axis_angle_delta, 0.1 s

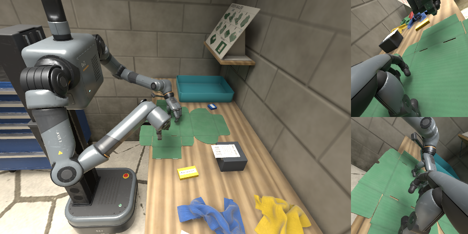R 430 -79 74, 3 12 -99, 18 98 12, 33, tips 17 12 110, 27 80 112, 6 44 75, -13 40 67. L 505 107 11, 10 -18 -98, -53 82 -20, 33, tips 17 -13 110, 27 -80 112, 6 -44 75, -13 -40 67. Base. Camera 434 -744 662, 8 80 -59, 100 -6 5

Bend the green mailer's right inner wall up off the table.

right position: 0.1 -2.6 1.9; rotation: 0.97 0.23 -0.02 0.1; gripper: 3.3; thumb: 0.0 0.0 0.0; index: 0.1 0.0 0.0; middle: 0.0 0.0 0.0; ring: 0.0 0.0 -0.1
left position: -0.1 -0.1 -0.7; rotation: -0.99 0.09 0.11 0.4; gripper: 3.4; thumb: 0.0 0.2 0.2; index: 0.0 0.0 0.0; middle: 0.0 0.0 0.0; ring: 0.0 0.0 0.0
